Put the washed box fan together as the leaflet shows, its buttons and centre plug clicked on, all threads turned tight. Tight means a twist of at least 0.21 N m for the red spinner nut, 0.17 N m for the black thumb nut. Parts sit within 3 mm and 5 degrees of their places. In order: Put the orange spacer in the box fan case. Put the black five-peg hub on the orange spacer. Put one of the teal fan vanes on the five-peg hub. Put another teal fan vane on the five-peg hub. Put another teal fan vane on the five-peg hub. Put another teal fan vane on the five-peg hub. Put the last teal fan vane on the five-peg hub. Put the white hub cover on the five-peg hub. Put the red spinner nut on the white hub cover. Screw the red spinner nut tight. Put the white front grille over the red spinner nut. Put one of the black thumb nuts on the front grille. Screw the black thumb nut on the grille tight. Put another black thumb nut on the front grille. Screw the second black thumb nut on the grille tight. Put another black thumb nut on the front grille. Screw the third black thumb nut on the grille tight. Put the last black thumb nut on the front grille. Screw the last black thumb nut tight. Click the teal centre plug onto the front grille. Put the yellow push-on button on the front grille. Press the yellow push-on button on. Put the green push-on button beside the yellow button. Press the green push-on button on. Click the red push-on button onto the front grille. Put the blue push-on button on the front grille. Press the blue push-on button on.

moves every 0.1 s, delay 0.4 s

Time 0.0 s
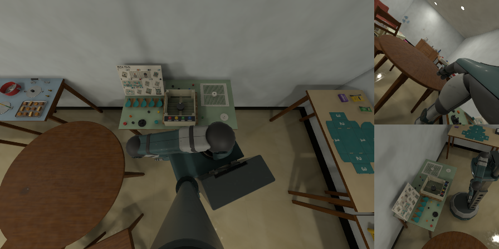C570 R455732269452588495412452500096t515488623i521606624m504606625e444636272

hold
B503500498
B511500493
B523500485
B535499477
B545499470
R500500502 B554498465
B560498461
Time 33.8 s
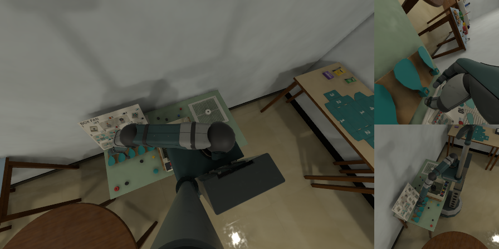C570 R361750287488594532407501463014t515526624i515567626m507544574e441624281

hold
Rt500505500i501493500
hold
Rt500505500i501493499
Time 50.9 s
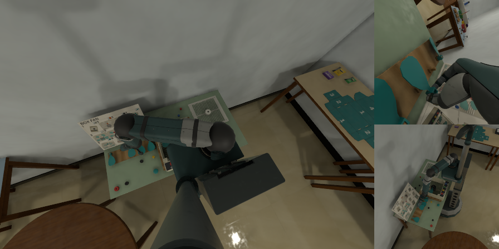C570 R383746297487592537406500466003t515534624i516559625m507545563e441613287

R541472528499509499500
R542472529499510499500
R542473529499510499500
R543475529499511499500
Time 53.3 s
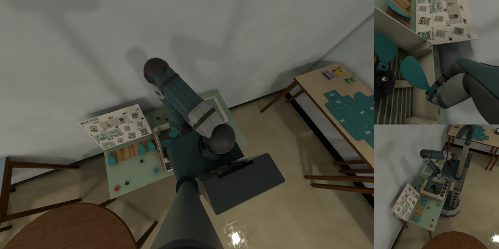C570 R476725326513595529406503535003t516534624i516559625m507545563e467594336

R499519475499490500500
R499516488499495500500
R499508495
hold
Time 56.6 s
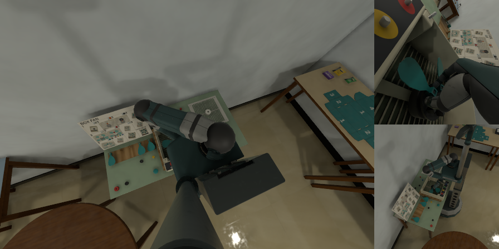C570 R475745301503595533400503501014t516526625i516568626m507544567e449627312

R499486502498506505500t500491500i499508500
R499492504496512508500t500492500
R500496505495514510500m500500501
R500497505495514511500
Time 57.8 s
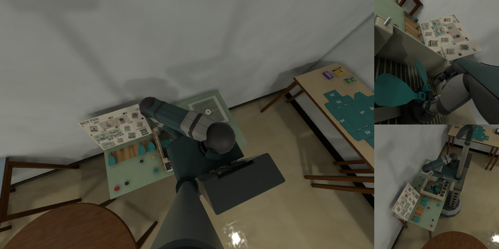C570 R474738304486597521409479536027t515517625i515576626m506544574e454631318

R499510500
R499507500500499500500
R497503499
R496501499500498500500
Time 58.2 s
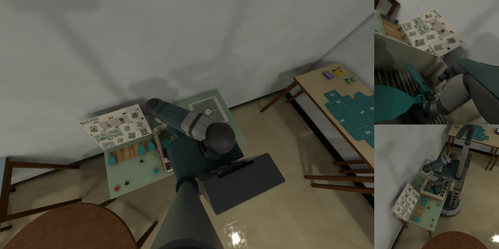C570 R474739305475595517420470551027t515517625i515576626m506544574e457638320

R494500498500498500500
R493500498500497500500
R492500498500497500500
R491500499500497500500
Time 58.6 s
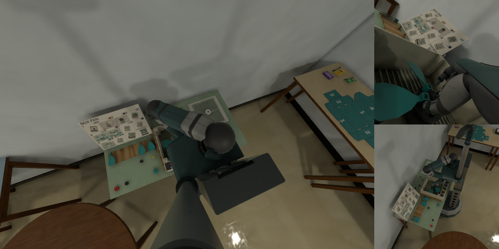C570 R473742305474595516420469551027t515517625i515576626m506544574e457640319

R491500500
R491500501500498500500
R492500502
R493500502
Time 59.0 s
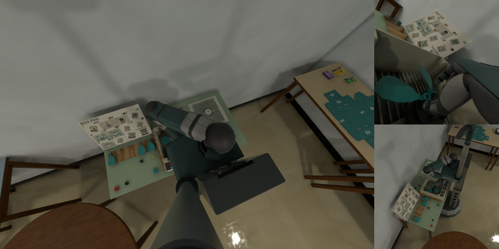C570 R471742304473595516418469548027t515517625i515576626m506544574e455638317

R495500502
R496500502
R496500502
R497499502
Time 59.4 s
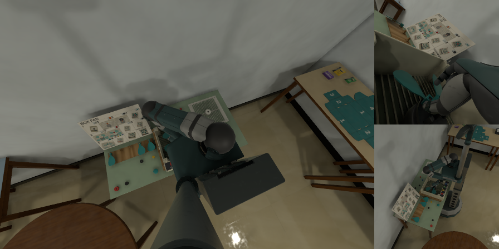C570 R467742304473595515417469546027t515517625i515576626m506544574e454636316

hold
R500500501
hold
hold
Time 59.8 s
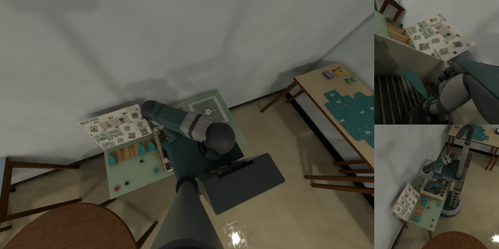C570 R465742305473595515416469546027t515517625i515576626m506544574e453634316

hold
R500490499499500498500
R500482498497499495500
R498483499495499490500
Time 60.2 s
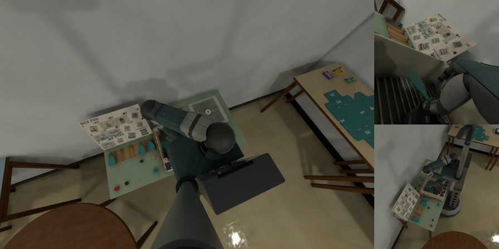C570 R464742305473595515417469546027t515517625i515576626m506544574e453634316

R496487501492500486500
R494488502491500484500
R491486502493498485500t500507500i500494500
R480483500498492490500
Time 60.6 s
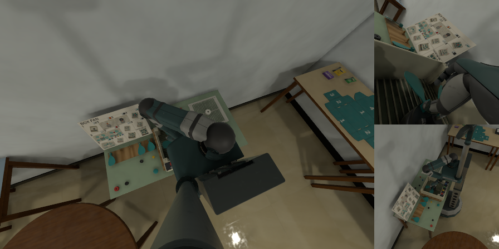C570 R464738305476596513415473546027t515517625i515576626m506544574e452629316

R468482497503487495500i500494500
R461485496506484498500t500501500i500498500
R460488496507483499500t501505499i501494499m500500499
R461493496508483499500t500503500i500497500m499500500
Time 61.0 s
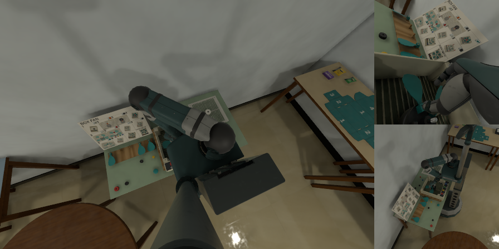C570 R463733305497600502411496546026t515518625i515575626m506544574e450607316

R460497496508483500500t500505499i500493499m500500499
R459503496508484500500t500499500i499500500m500500501
R460509496508485500500t500499500i500501500
R464512496509485500500m500500501
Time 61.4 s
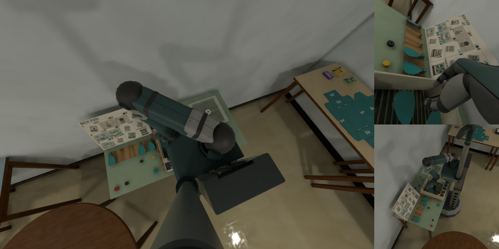C570 R448727304501600509403498526017t515524624i515569626m506544574e449591307

R467513496510485501500
R467514495510484501500
R464517495510485501500
R460520495510486501500
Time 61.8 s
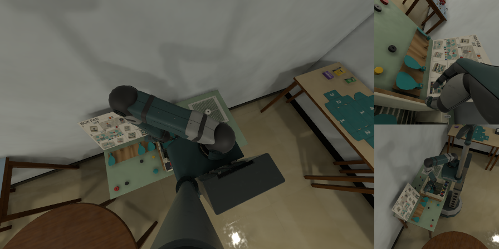C570 R431728303498598521400497502013t515526624i515566625m506543574e447589300

R459521496509487501500
R467517496507490501500
R476512497504494501500
R487506498
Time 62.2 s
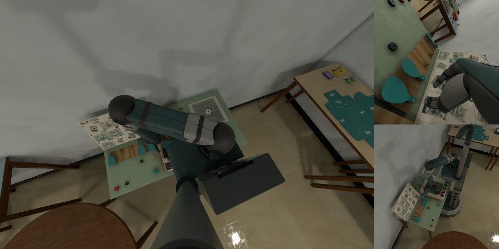C570 R416734302491593534402498479014t515526624i516567625m506543574e444596295

R496502498500499500500
hold
hold
R497510501
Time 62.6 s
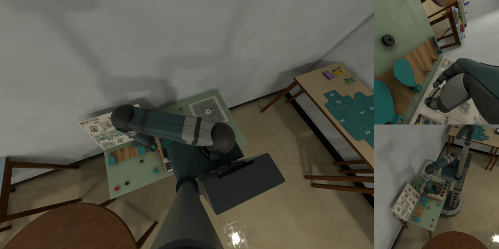C570 R402741301484589542406500465014t515526624i516567625m506543574e442604291

R493521502
R494527502
R497525501
R499519500
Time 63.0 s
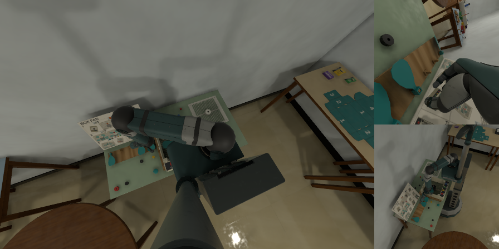C570 R401742301484589542407500464014t515526624i516567625m506543574e442605291

R500513500
R500507500
hold
hold
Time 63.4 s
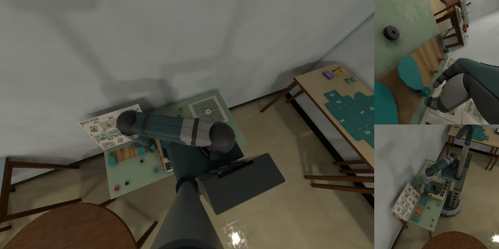C570 R398752301484589542407500464014t515526624i516567625m506543574e442615291

Rt500505500i500495500
hold
Ri500495500
R500500500t500504500i500495500
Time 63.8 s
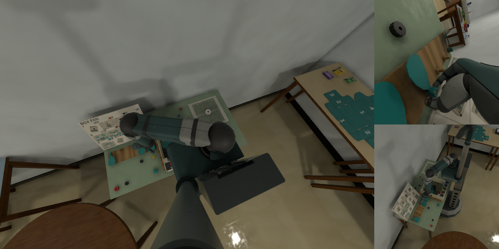C570 R398756301484589542407500464014t515526624i516567625m506543574e442619291

Rt500503500i500495500
Rt500504500i500499500
Rt500499500i500498499
Rt500503499i501494498m500500499
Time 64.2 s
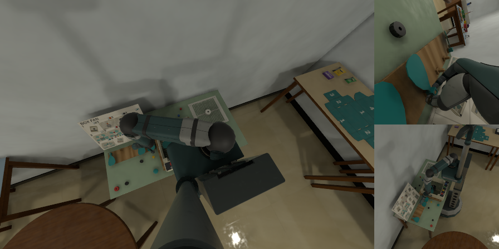C570 R398755301484589542407500464007t515531624i516562626m506543574e442619291

Rt501507498i502490497m500500497
hold
Ri501492498m500500497
R500498500m500500497
R500496500m500500497
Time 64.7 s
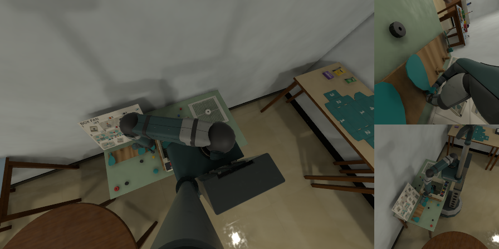C570 R398755301484589542407500464005t515532624i516560625m506544574e442619291

R500494500t500508498i501493498m500500497
R500492500
R501491500m500500497
R500490500
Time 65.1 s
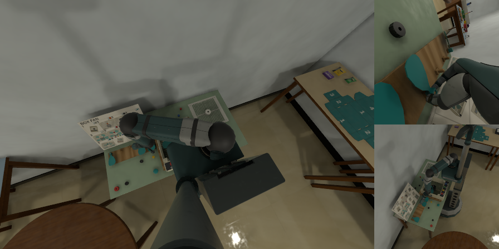C570 R398755301484589542407500464004t515532624i516559625m506544570e442619291

R500490500
R500491500t501508498m500500497
R500494501
hold
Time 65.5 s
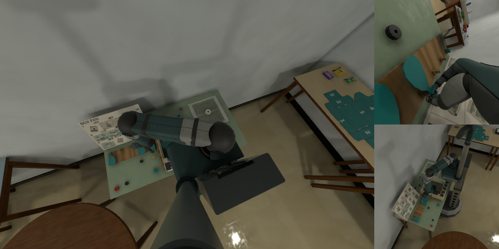C570 R398752301484589542407500464004t515532624i516559626m506544567e442616291

Rm500501498
hold
R502499501500500500500t501510497i501491497
R508493507500502500500t502515495i502486495
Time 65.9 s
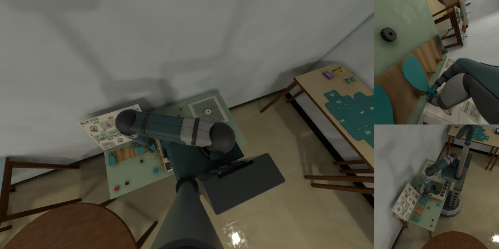C570 R398749301484589542407500464004t515532624i516559626m506544564e441612291

R516486516500505500500
R524479525499508500500t502516495i503484495
R530474531498510499500i503484494
R533471534498512499500
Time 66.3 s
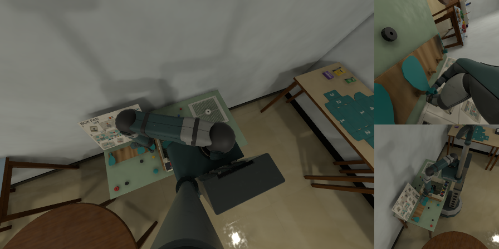C570 R399748302484589542406500465004t515533624i516559626m506545563e442612291

R534470536498513499500
R535470536497514498500
R535470537497514498500
R535471536498514499500
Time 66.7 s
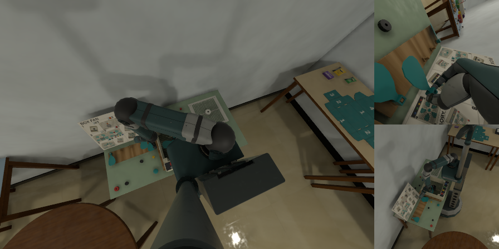C570 R409739312490590542403500476003t515533624i516559626m506545563e444603298

R537473535498514499500
R542478525498513499500
R547486511499510500500
R546499490
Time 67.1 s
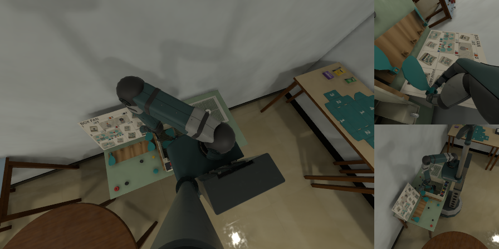C570 R424726327499592539400501496003t515533624i516558626m506545563e451589310

R542511473500500499500
R538518464500497499500
R537519462500495500500
R537519461500495500500
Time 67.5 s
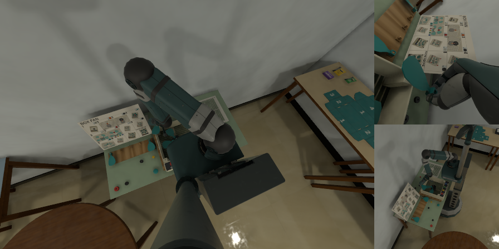C570 R442718334505593537401501512003t515533624i516558626m506545563e459580319

R537519460500494500500
R536519461500493500500
R533519464500493500500
R525519473500494500500
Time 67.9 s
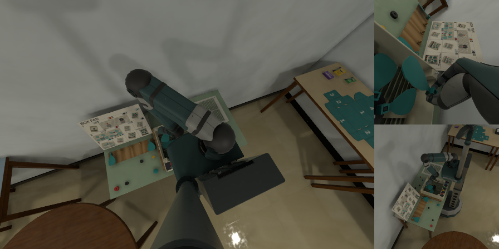C570 R458725319504593537400502508003t515533624i516558626m506545563e455591320

R516518483500496500500
R507512492
hold
hold
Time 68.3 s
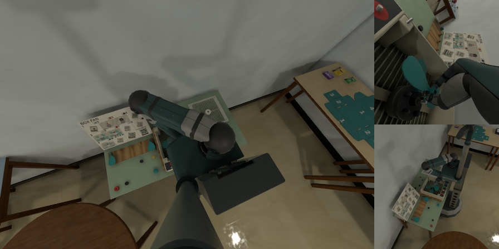C570 R473733303501593537400501498003t515533624i516558626m506545563e449613314

R500500500500500499500
R500500500
R500499500500500500500
hold
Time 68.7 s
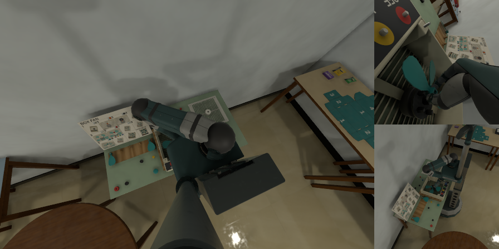C570 R475737300499593537400501496003t515533624i516558626m506545563e448623311

R500500500
R500501500
R500504500502499502500t503516495i502485495
R501507500503498503500
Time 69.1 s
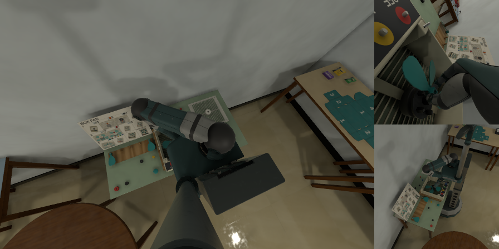C570 R475737300500593537400502495003t515533624i516558626m506545563e448622311

R501508500
R501506500501500501500
R500505500
R500505500
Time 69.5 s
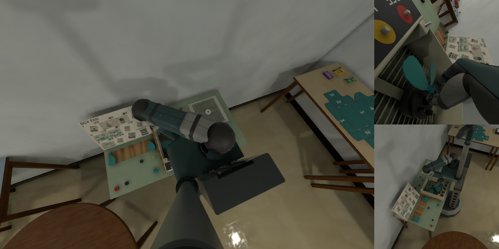C570 R475738300498592539400500494003t516533624i516559626m506545563e448624311

R500505500
R500504500
R500503500
R500501500
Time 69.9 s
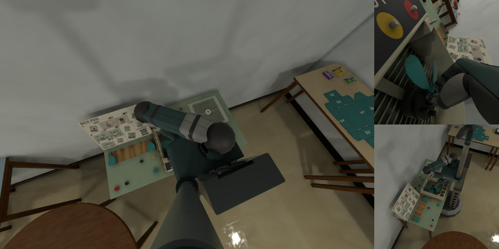C570 R475741300496592540400499494003t517534624i516559626m506545562e449628310

hold
hold
R500502500
R500505500
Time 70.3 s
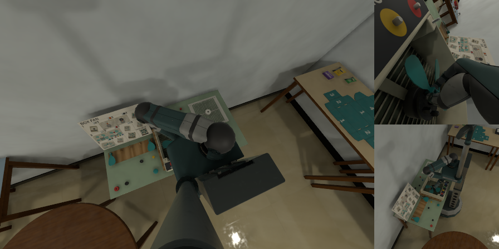C570 R476743300496592540400499494003t517534624i516559626m506545562e449630310

R501506500
R501506500t501511497i502488496
Rt500504499i500496499
Rt500499500i500501500
Rt500497500i499503500
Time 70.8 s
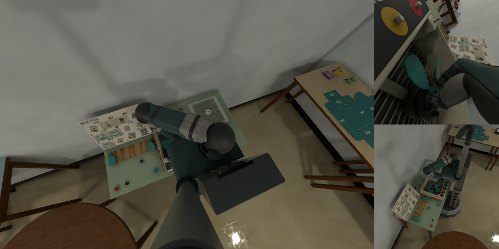C570 R475744300496592540400499494003t517534624i516559626m506545562e449631310

Rt500495500i499505500
Rt500492500i500509499m500499505
Rt500495500i500506499m500499504
Rt499498500m500499508
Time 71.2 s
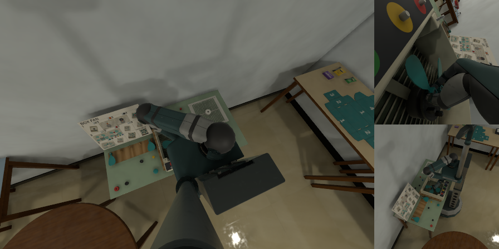C570 R476745300496592540400499494005t516533624i516560626m506545562e450632310

R500498500i499500500m500499506
R500491500m500500506
R500484501499502501500t500494500i500506500m500500503
R499486503496507504500t500492500i500508500m500500502
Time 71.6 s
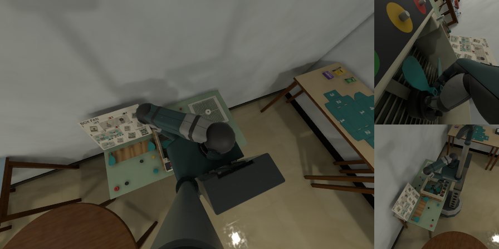C570 R476745300496592540400499494015t516526624i516568625m506544566e450632310

R499492505494512508500m500500502
R499496505493515510500t500496500
R500498506492515510500
R500498506492515510500
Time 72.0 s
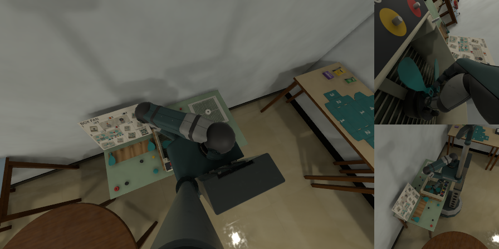C570 R476742301496592539400498495016t515525624i515569625m507543573e449629311

R501498505492515510500
R501498505492515511500
R501498506492514511500
R501498505492514511500
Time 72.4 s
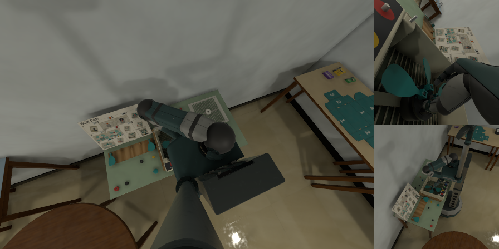C570 R475739302492595531402486515026t515518624i515576625m507543574e451630315

R502499505493513510500
R502504503495509507500
R501509502497505504500
R499510501
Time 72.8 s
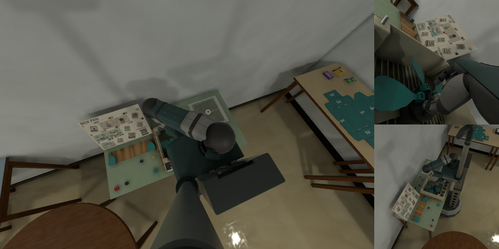C570 R475738304483596522411475538027t515518624i515576625m507543574e455634319

R499509500500500501500
R497505499500499500500
R496501498500498500500
R495500498500497500500
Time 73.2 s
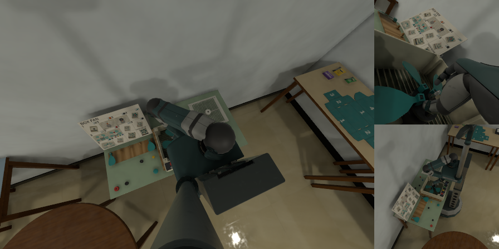C570 R475740305475595517420470552027t515518624i515576625m507543574e458639321

R494500497500497500500
R492500497500497500500
R491500498500497500500
R491500499500497500500
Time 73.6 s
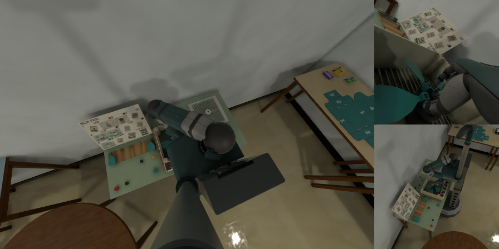C570 R474742305474595516420469552027t515518624i515576625m507543574e458640320

R491500499500497500500
R491500501
R492500502500499500500
R494499502
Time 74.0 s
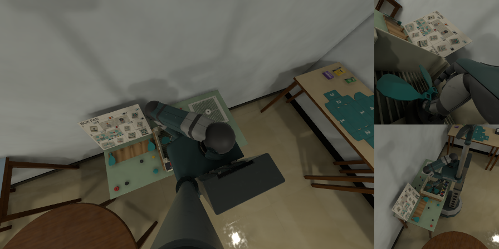C570 R471742304473595515418469548027t515518624i515576625m507543574e455638317

R495499502
R496500502
hold
R499500501
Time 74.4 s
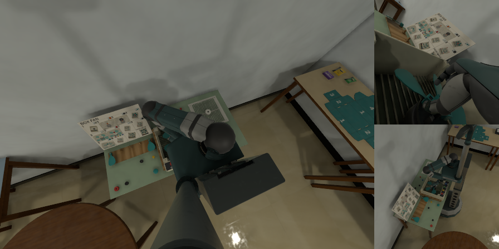C570 R467742304473595515417469546027t515518624i515576625m507543574e454636316

hold
hold
hold
R500490499499500498500
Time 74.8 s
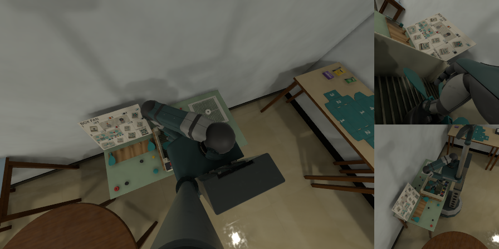C570 R465742305473595515416469546027t515518624i515576625m507543574e453635316

R499482498497499495500
R498483500495499490500
R496487501492500486500
R494488502491500484500
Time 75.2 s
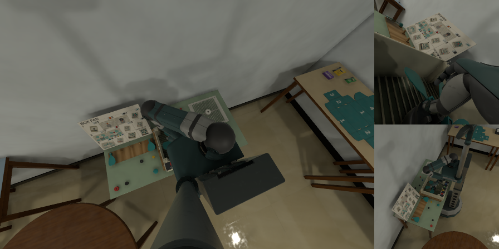C570 R465742305473595515417469546027t515518624i515576625m507543574e453635316

R491486502493498485500t500506500i500495500
R480485502499492490500
R469486502505487495500t500506500i500495500
R463488502508484498500t500505500i500495500
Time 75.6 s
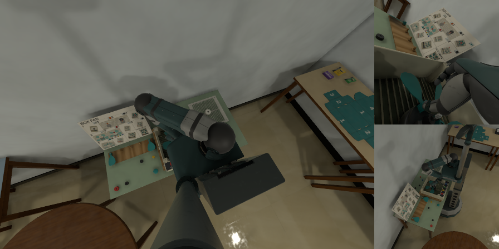C570 R465736305486599508413484547027t515518624i515576625m507543574e451619317

R464490501509483499500t500502499m500500499
R466492500510484500500t500507498i501491498m500500498
R467494500510484500500t500502499i501497499m499500500
R467496501510484500500t500506499i501493498m500500499
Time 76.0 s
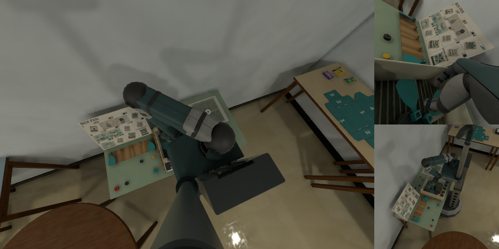C570 R457730305500600505407498538019t515523624i515572625m507543574e449599313

R468497501511484500500t500498501i500501501m500500501
R469499500511485500500t500503500i500496500m500500499
R469502500511485500500t500497501i499504501m500500501
R472509500511486501500
